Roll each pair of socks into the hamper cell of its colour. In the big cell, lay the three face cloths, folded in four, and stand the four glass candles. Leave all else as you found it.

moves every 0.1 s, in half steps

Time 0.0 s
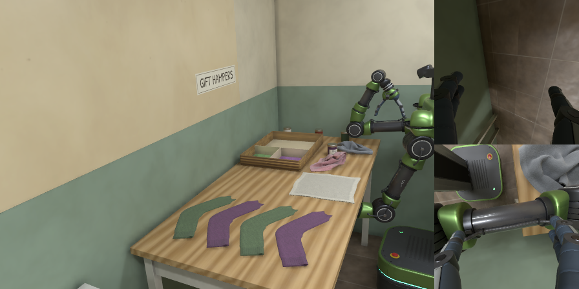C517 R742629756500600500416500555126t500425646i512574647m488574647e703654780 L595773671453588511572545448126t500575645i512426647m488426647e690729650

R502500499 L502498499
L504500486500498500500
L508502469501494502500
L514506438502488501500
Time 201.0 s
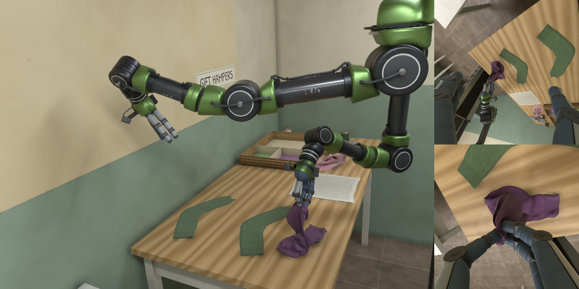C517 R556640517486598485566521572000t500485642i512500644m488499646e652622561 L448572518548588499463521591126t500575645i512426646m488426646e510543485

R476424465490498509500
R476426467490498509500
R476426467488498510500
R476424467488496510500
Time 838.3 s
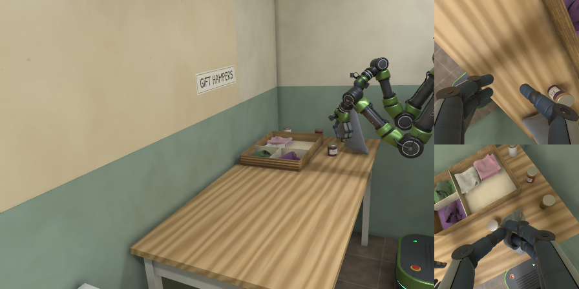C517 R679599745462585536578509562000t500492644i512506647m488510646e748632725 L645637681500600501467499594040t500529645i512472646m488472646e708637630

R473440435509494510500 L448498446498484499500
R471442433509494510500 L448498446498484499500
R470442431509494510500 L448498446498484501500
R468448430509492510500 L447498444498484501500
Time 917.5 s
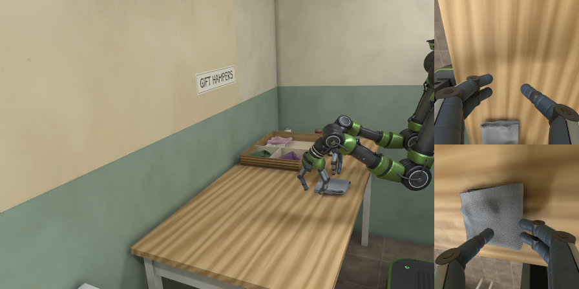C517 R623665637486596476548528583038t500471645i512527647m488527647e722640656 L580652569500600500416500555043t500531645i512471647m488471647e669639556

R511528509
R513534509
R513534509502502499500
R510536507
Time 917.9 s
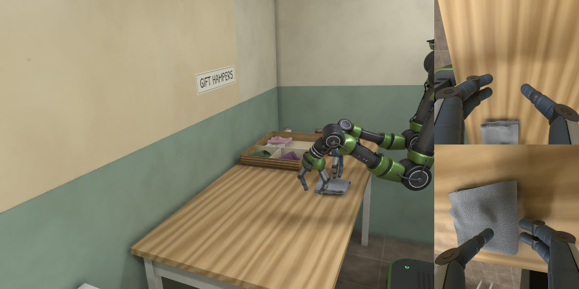C517 R625670638486596477549527583039t500471645i512527647m488527647e725640656 L580652569500600500416500555043t500531645i512471647m488471647e669639556

R507536504
R505532503
R502526501
hold
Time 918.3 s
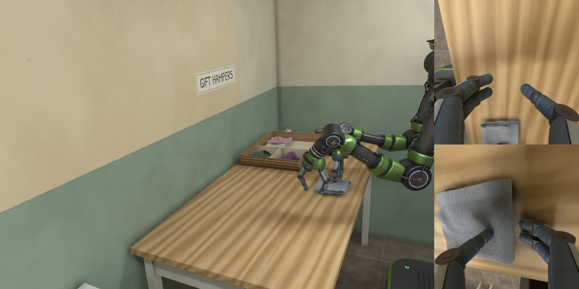C517 R625675638486596477549527583039t500471645i512527647m488527647e727641655 L580652569500600500416500555043t500531645i512471647m488471647e669639556

hold
hold
hold
R502500499496500501500t500504500i500495500m500496500
R499500498494500502500t500505500m500495500
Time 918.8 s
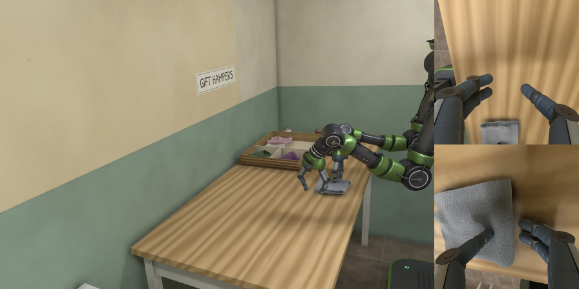C517 R625676638486596476549527583035t500473645i512525647m488525647e727641655 L580652569500600500416500555043t500531645i512471647m488471647e669639556

R499500496493500504500i500494500m500495500
R499498496493500504500t500505500i500494500m500495500
R501498496491500505500t500505500i500494500m500495500
R499498496491500507500t500505500i500494500m500495500
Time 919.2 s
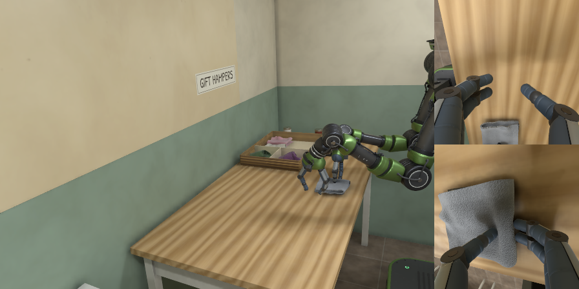C517 R625676637484595472549532581024t500478646i512518647m488519647e727641656 L580652569500600500416500555043t500531645i512471647m488471647e669639556

R499500496490500507500t500505500i500494500m500495500
R501500496488500508500t500505500i500494500m500495500
R501500496486500508500t500505500i500494500m500495500
R501500496482500509500t500506500i500494500m500495500
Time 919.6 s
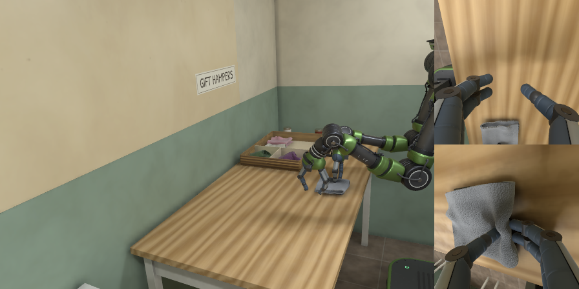C517 R624675636480592466547539579013t500483646i512512647m488514647e729641656 L580652569500600500416500555043t500531645i512471647m488471647e669639556

R499502498480500512500t500506500i500494500m500495500
R499502498479500512500t500506500i500493500m500495500
R499502498484500511500t500502499i500492499m500494500
Ri500491499m500494500
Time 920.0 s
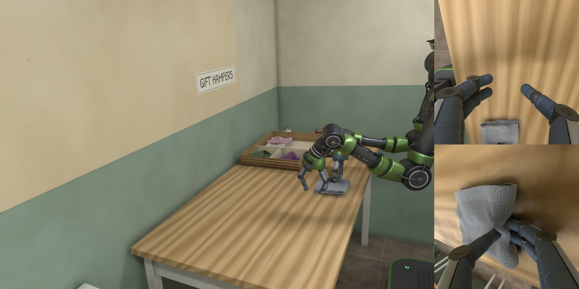C517 R624675636474587457544550574009t500483647i512509648m488511648e731642656 L580652569500600500416500555043t500531645i512471647m488471647e669639556

Ri500496498m500493499
R502500499m500492499
Rt500504499m500492499
Rm500492499
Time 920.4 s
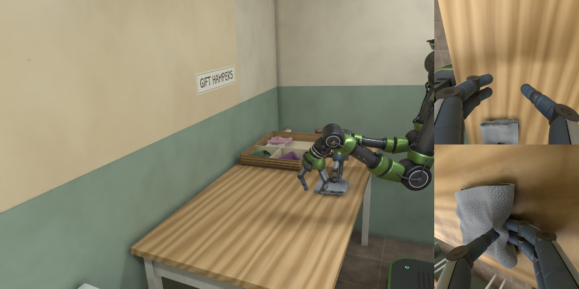C517 R624676636474586456544551574008t500482647i512508648m488506649e731642656 L580652569500600500416500555043t500531645i512471647m488471647e669639556

Rt500509496i500492497m500493496
Rt500516494i500487495m500489494
Rt500521491i500484493m500485492
hold
Rt500519492m500486493
R502498499
R502492499
R501484498
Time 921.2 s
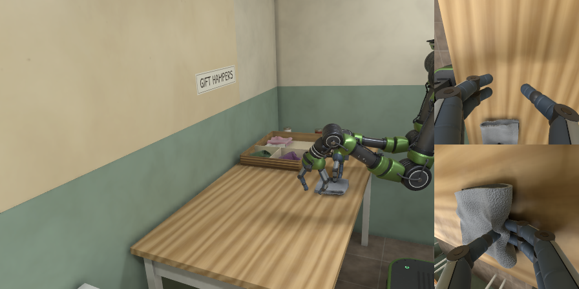C517 R624675636474586456544551574005t500484646i512506647m488506647e731642656 L580652569500600500416500555043t500531645i512471647m488471647e669639556

R498472494
R498462492
R495454491502500499500
R495452489505500496500
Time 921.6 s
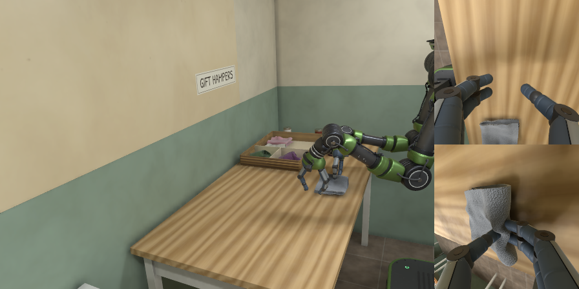C517 R623670635474586457544550574005t500484646i512506647m488506647e730642656 L580652569500600500416500555043t500531645i512471647m488471647e669639556

R495452489
R494452487505500496500
R494452487505500496500
R494452487507500496500
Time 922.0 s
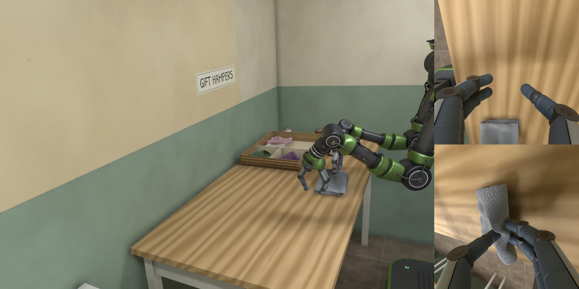C517 R622662633476588460545547576005t500484646i512506647m488506647e727641656 L580652569500600500416500555043t500531645i512471647m488471647e669639556

R494452487507500496500
R494452487505500496500
R495458489505500496500
R496468493
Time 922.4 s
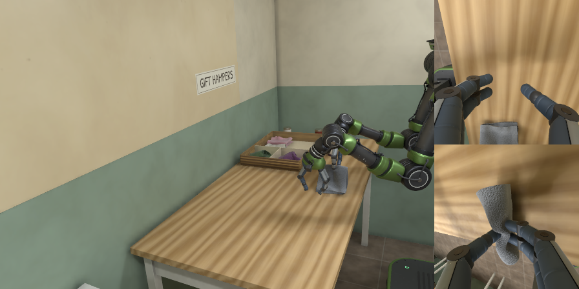C517 R621655631478590463547543577005t500484646i512506647m488506647e723640656 L580652569500600500416500555043t500531645i512471647m488471647e669639556

R499478496
R501488498
hold
hold
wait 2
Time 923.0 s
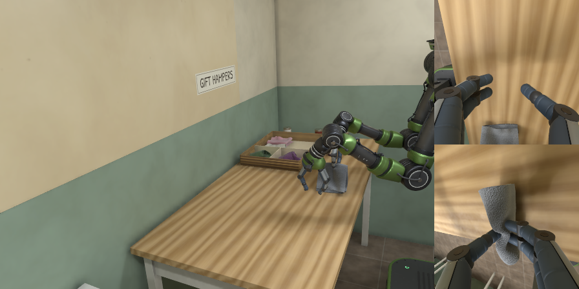C517 R620654630478590463547543578005t500484646i512506647m488506647e722639656 L580652569500600500416500555043t500531645i512471647m488471647e669639556

R500486500502500499500 L504492505500502500500
R500470500506500498500 L505486511
R498448499507500496500 L507476517500504500500
R496430499509498495500 L508470523
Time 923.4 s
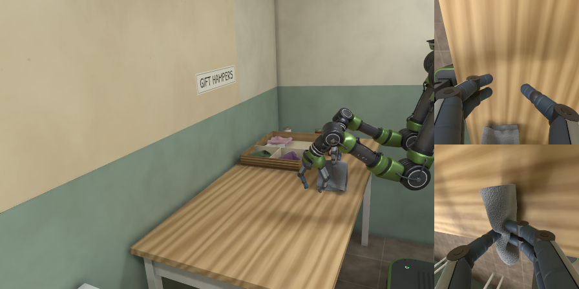C517 R620649630480592466547540579005t500484646i512506647m488506647e720639656 L580650571500600500417500556043t500531645i512471647m488471647e669639556

R493420504511498495500 L509464526500504500500
R489418513512498492500 L510462528500504500500
R485422527512498492500 L511462530500506500500
R482426538510498493500 L511464530
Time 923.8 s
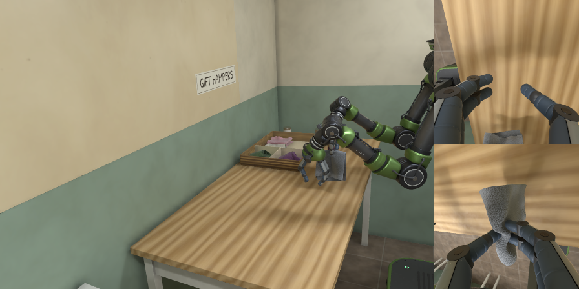C517 R618636633484594471547533582004t500485646i512506647m488506647e710635656 L581645575500600500419500558043t500531645i512471647m488471647e667638558

R478432548509498495500 L510466535500506500500
R476438555509498495500 L510468537
R475444559509498495500 L511472539500504500500
R472452564509498495500 L511476540500504500500
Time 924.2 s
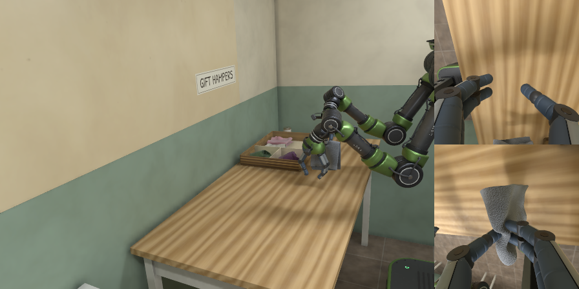C517 R614627641487596476548528584004t500485645i512506647m488506648e700630659 L583640581500600500420500560043t500531645i512471647m488471647e664637560

R472462570509498495500 L512478542500504500500
R471472575507498496500m500485493 L512478542500506500500
R472478578508498498500 L512478542
R474482576506498498500 L512480542500504500500
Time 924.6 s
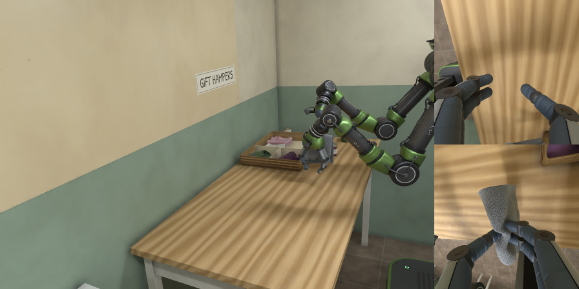C517 R609623653489597480547523585004t500485645i512506647m488507648e693624664 L584637587500600500422500562043t500531645i512471647m488471647e663637562

R477486567506498498500 L510482537500504500500
R484490552 L510486528
R490492532 L507490517
R497496518 L505494509
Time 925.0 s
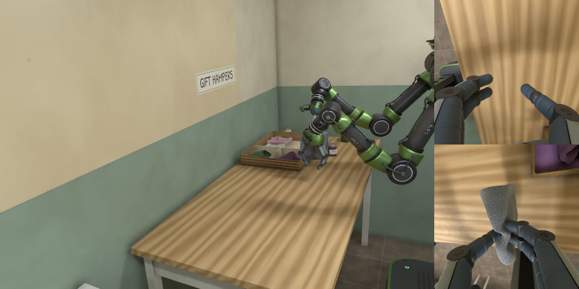C517 R606621661490598481547521586004t500485645i512506647m488507648e689620669 L585635592500600500423500564043t500531645i512471647m488471647e662636564

hold
hold
R502498499
hold
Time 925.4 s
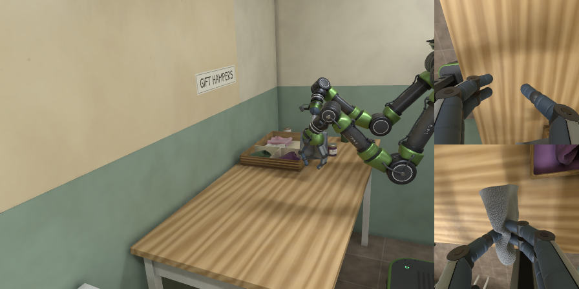C517 R606621662490598482547521586004t500485645i512506647m488507648e688620669 L585635592500600500423500564043t500531645i512471647m488471647e662636564

R502498499
hold
hold
hold
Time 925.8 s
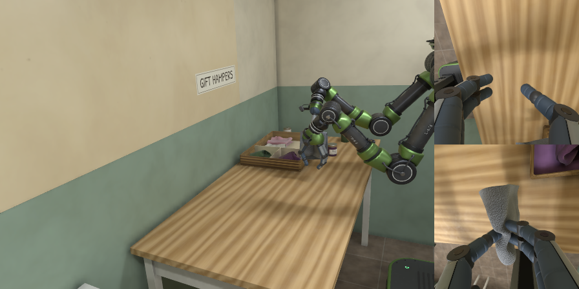C517 R606621662490598482547521586004t500485645i512506647m488507648e688620669 L585635592500600500423500564043t500531645i512471647m488471647e662636564

hold
hold
hold
B502496500
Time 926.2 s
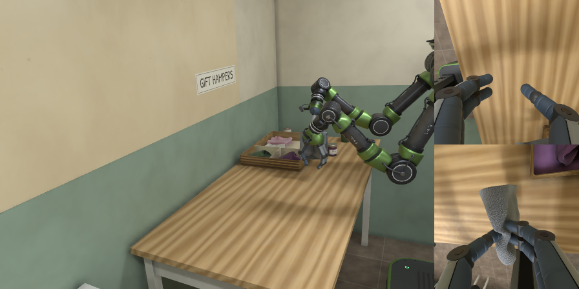C517 R606621662490598482547521586004t500485645i512506647m488507648e688620669 L585635592500600500423500564043t500531645i512471647m488471647e662636564

B507488500
B513478500
B518469499
B522460499
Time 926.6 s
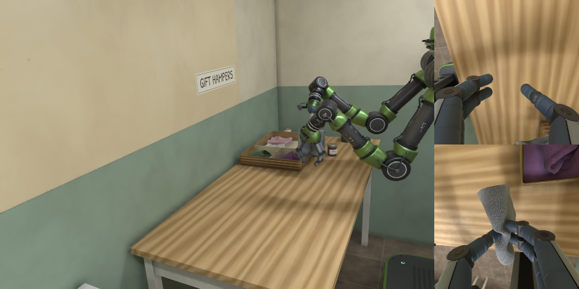C517 R605621674490598482547521586004t500485645i512506647m488507648e688620679 L585635604500600500423500564043t500531645i512471647m488471647e661636575

B526454499
B529449499
B531446499
B533443500
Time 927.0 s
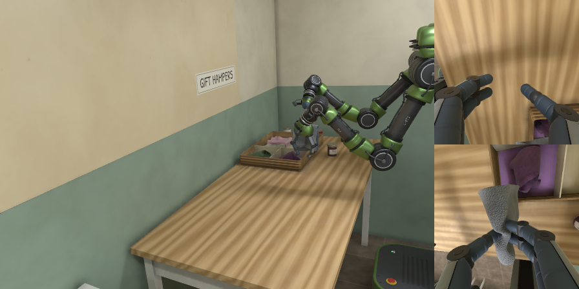C517 R605621701490598482547521586004t500485645i512506647m488507648e687620704 L584635631500600500423500564043t500531645i512471647m488471647e660636600

B533442499
B532443499
B531446499
B529450499
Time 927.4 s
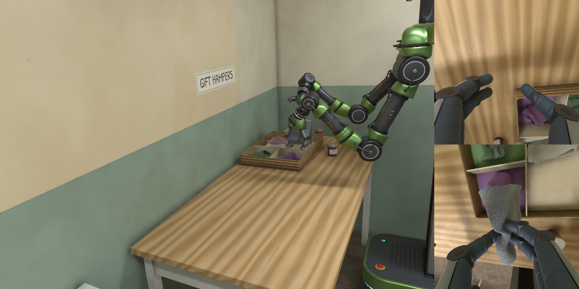C517 R604621730490598482547521586004t500485645i512506647m488507648e687620733 L583635660500600500423500564043t500531645i512471647m488471647e659636628

B525456499
B521463499
B517471500
B512479500
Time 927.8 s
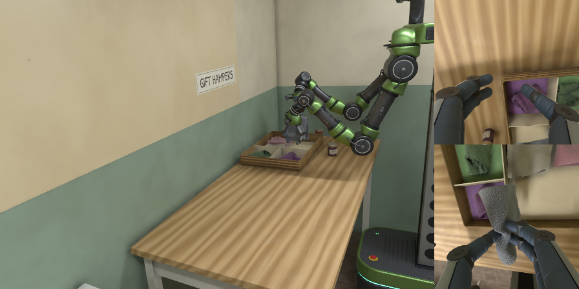C517 R604621748490598481547521585004t500485645i512506647m488507648e686620752 L583635678500600499423500564043t500531645i512471647m488471647e659636648

B507488500
hold
hold
hold
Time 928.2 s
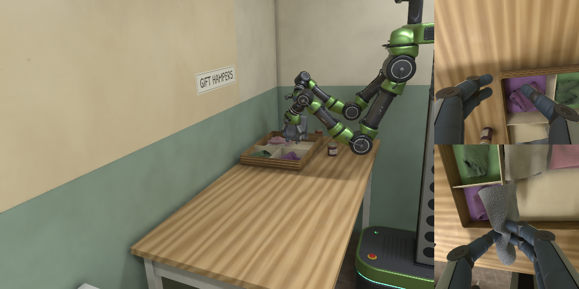C517 R604621749490598482547521586004t500485645i512506647m488507648e686620756 L583635679500600500423500564043t500531645i512471647m488471647e659636652

hold
hold
hold
hold
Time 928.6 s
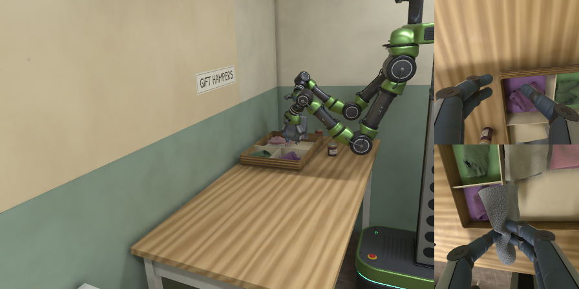C517 R603621750490598482547521585004t500485645i512506647m488507648e686620756 L582635680500600500423500564043t500531645i512471647m488471647e658636651

hold
hold
hold
hold
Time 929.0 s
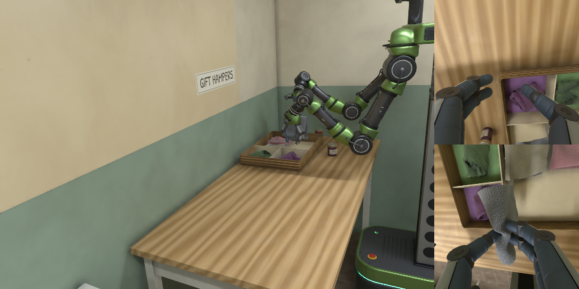C517 R603621749490598482547521586004t500485645i512506647m488507648e686620756 L582635680500600500423500564043t500531645i512471647m488471647e659636652

hold
hold
hold
hold
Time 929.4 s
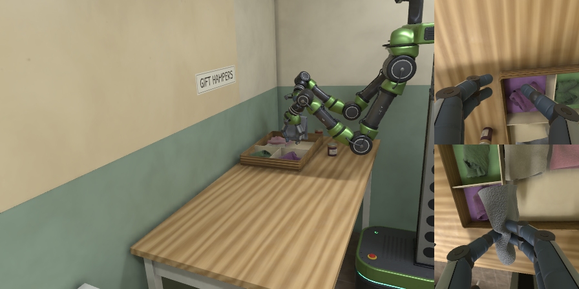C517 R603621749490598482547521586004t500485645i512506647m488507648e686620756 L582635680500600500423500564043t500531645i512471647m488471647e659636652

hold
hold
hold
hold
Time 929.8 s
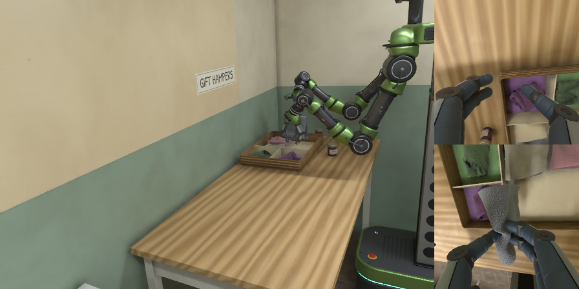C517 R603621749490598482547521586004t500485645i512506647m488507648e686620756 L582635680500600500423500564043t500531645i512471647m488471647e659636652

hold
hold
hold
hold
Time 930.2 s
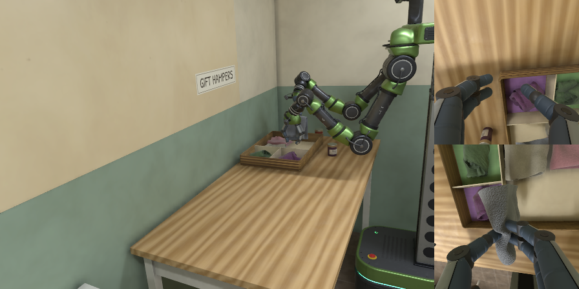C517 R603621749490598482547521586004t500485645i512506647m488507648e686620756 L582635680500600500423500564043t500531645i512471647m488471647e659636652

hold
hold
hold
hold
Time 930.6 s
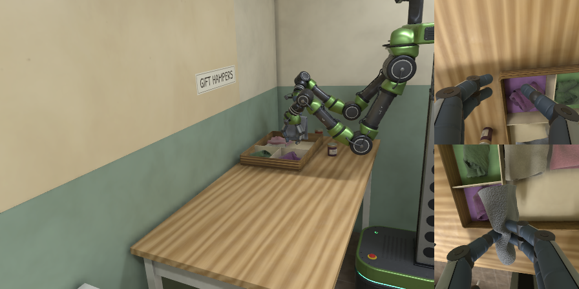C517 R603621749490598482547521586004t500485645i512506647m488507648e686620756 L582635680500600500423500564043t500531645i512471647m488471647e659636652

hold
hold
hold
hold
hold
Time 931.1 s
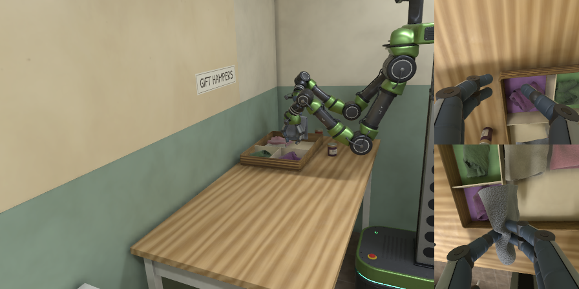C517 R603621749490598482547521586004t500485645i512506647m488507648e686620756 L582635680500600500423500564043t500531645i512471647m488471647e659636652

hold
hold
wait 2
R503504503
R504510507498500501500
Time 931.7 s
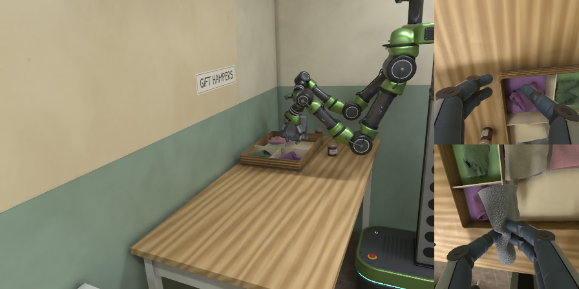C517 R603621749490598482547521586004t500485645i512506647m488507648e686620756 L582635680500600500423500564043t500531645i512471647m488471647e659636652

R508518512497500503500
R509526516495500504500
R507530519493500504500
R507534519493500504500
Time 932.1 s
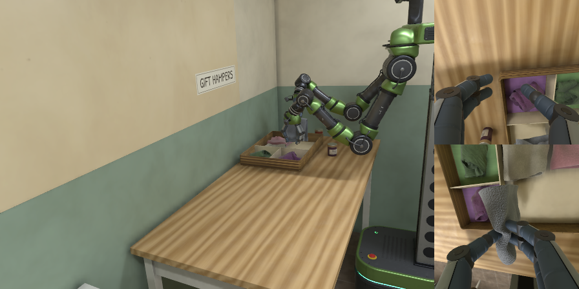C517 R604625752488597479547524585004t500485645i512506647m488507648e689622757 L582635680500600500423500564043t500531645i512471647m488471647e659636652

R506536515493500504500
R505538511495500504500
R504538507495500504500
R504540505495500504500
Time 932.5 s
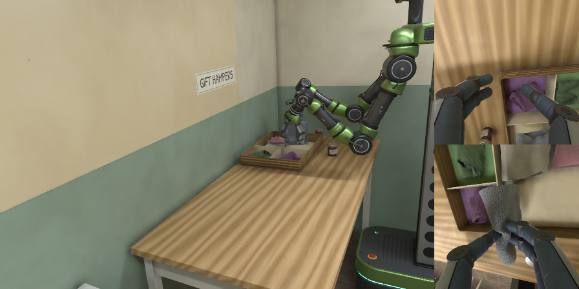C517 R605631753487596476547527584004t500485645i512506647m488507648e692624758 L582635680500600500423500564043t500531645i512471647m488471647e659636652

R502538501495500504500
R502538499495500504500
R498536492
R494534487496500501500
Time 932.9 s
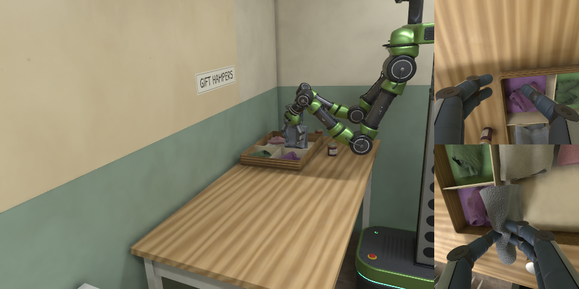C517 R604637754485595473546530583004t500485645i512506647m488507648e695626757 L582635680500600500423500564043t500531645i512471647m488471647e658636652

R492528477496500501500
R491524474497500503500
R488520470497500503500
R487514468497500503500
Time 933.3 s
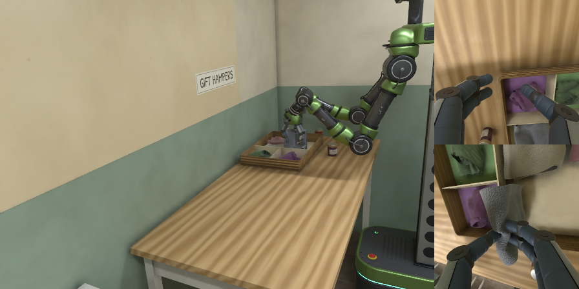C517 R603642750484595472546532583004t500485645i512506647m488507648e696627756 L582635680500600500423500564043t500531645i512471647m488471647e659636652

R488510472
R489506476
R494502485498500501500
hold
